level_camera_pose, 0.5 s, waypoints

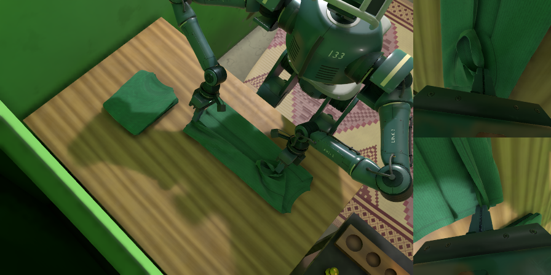R -3 1276 658, -31 90 -31, -63 -43 -65, 2. L 298 1277 457, -25 93 -26, 65 36 67, 2. Base. Camera 1304, 3 91 41, 100 -3 0
R499819414469590469437457435002 L574819364475593474565536567002 B500500500

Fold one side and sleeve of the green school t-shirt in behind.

R500820415483597483432476431000 L574820364483597483568524569000
